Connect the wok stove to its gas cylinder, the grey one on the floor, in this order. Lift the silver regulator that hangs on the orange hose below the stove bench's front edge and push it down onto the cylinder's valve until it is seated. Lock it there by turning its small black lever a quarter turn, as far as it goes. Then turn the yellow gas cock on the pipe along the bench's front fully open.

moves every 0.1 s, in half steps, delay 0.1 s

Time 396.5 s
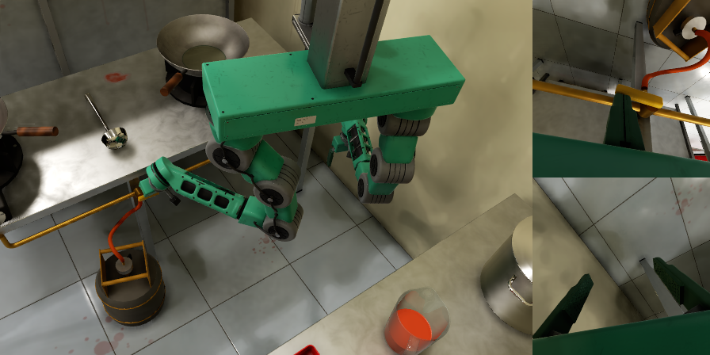C552 R604877577500600500404500472104e607798484 L426834497474588539417500445000e531787443

L492538494
L488538489
L484532488
L480528486
L477520486
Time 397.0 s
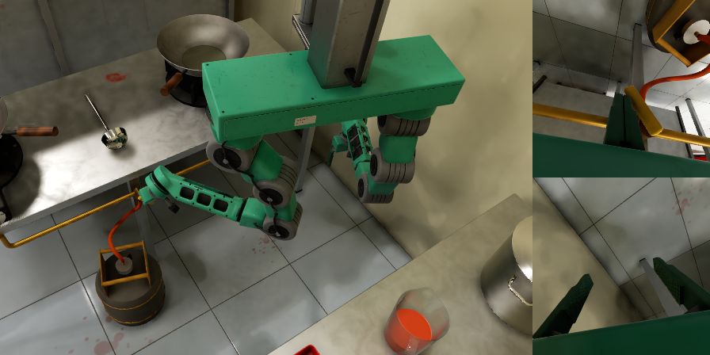C552 R604877577500600500404500472104e607798484 L423843495474588539417500445000e530789445

L477514486
L481508488
L485506489
L488504492
L488502492
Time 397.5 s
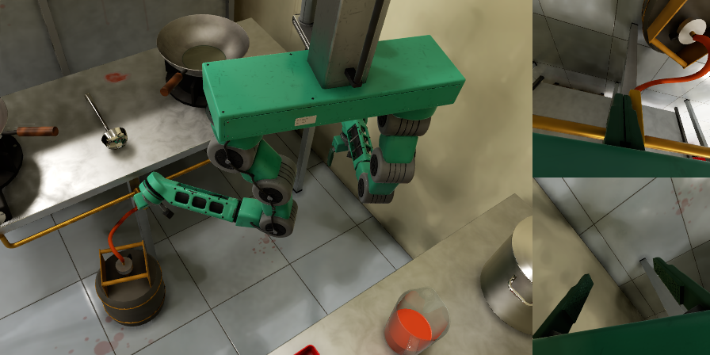C552 R604877578500600500404500472104e607798484 L419846493474588539417500445000e528790448

L488500492
L486500491
hold
L486500491
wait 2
L502500493500500500540
L517500495500500500540
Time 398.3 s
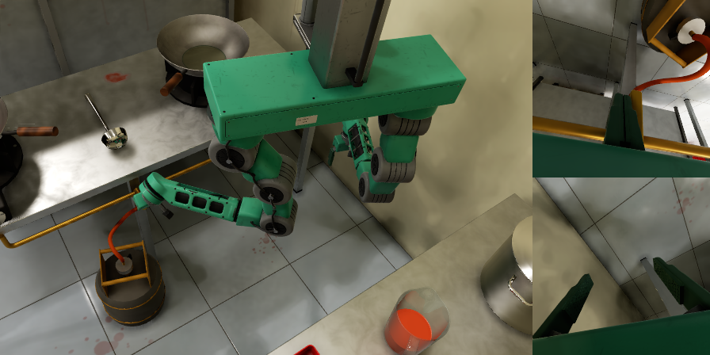C552 R605877578500600500404500472104e607798484 L419846493474588539417500445000e528790448

L543494488500500500540
L565488480501498499540
L580484464501498499540
L581478450501500499534
L573474438
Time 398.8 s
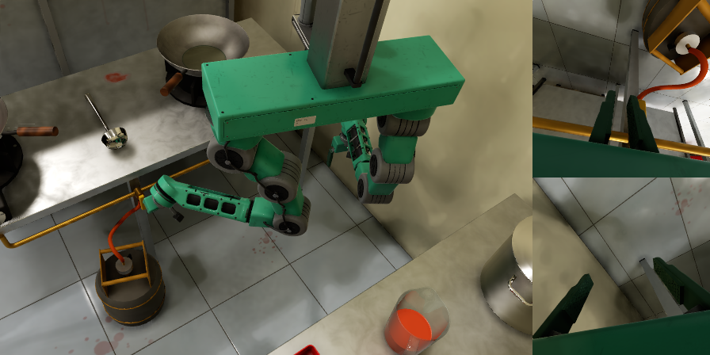C552 R604877577500600500404500472104e607798484 L434843485474588539417500444034e544780449

L563474436
L550478445
L539484457
L523492474
hold
